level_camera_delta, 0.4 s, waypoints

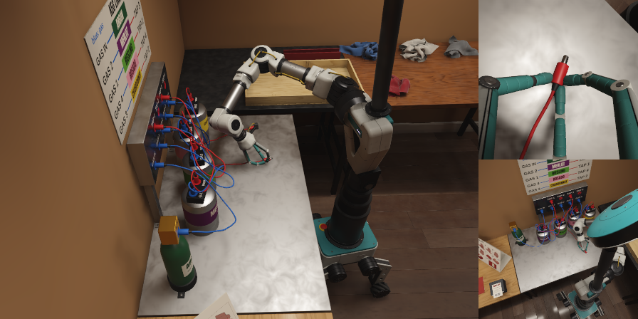R 91 1171 1171, 52 85 12, 21 1 -98, 11, tips 0 -15 198, 9 9 198, -6 7 196. Base. Camera 1181, -2 70 71, 100 2 0

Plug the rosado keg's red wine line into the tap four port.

R501485502500500500489t500519493i485481491m514488493 B500500500
